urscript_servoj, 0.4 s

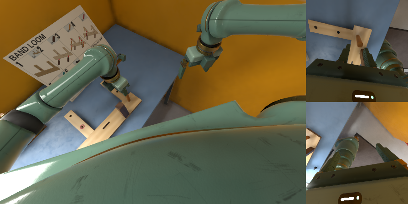R joints 83 68 -90 130 112 -102 94, 350 -259 230, -2 0 -100, 1 -100 0, 110. L joints 51 19 -66 104 97 -127 62, 402 59 143, 1 -7 -100, -82 -58 3, 40. Torso joints 413. Base. Camera 111 3 628, 37 -13 -92, -30 -95 2
servoj([1.4403, 1.1802, -1.5663, 2.2763, 1.9612, -1.7802, 1.6462]) # right
rq_move(0) # right
servoj([0.8982, 0.3279, -1.1508, 1.8143, 1.6887, -2.2122, 1.0735]) # left
rq_move(163) # left
set_torso([0.413])
set_base([0.000, 0.000, 0.0000])

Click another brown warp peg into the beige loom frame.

servoj([1.4394, 1.1811, -1.5659, 2.2749, 1.9606, -1.7796, 1.6435]) # right
servoj([0.6749, 0.7255, -0.7645, 2.1229, 1.7858, -1.9694, 0.6914]) # left
set_base([0.000, 0.000, -0.0002])
